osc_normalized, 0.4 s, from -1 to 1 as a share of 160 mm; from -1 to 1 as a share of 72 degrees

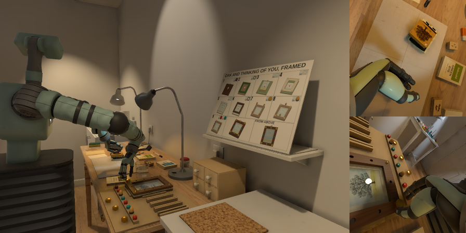R 415 -133 65, 0 0 -100, -77 -64 0, 29, tips 13 18 105, 17 60 106, 4 60 105. L 447 242 112, 90 -15 -42, 33 -41 85, 13, tips 10 -16 105, 17 -43 105, 3 -42 105. Base. Camera 198 -1168 445, 41 91 -9, 91 -41 -1

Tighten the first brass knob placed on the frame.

[0.006, 0.005, 0.002, -0.001, 0.004, 0.508, 0.28, 0.000, 0.000, 0.000, 0.000, 0.000, 0.000, 0.000, 0.000, 0.000, 0.000, 0.000, 0.000, 0.000, 0.000, 0.000, 0.67, 0.000, 0.000, 0.000, 0.000, 0.000, 0.000, 0.000, 0.000, 0.000, 0.000, 0.000, 0.000]
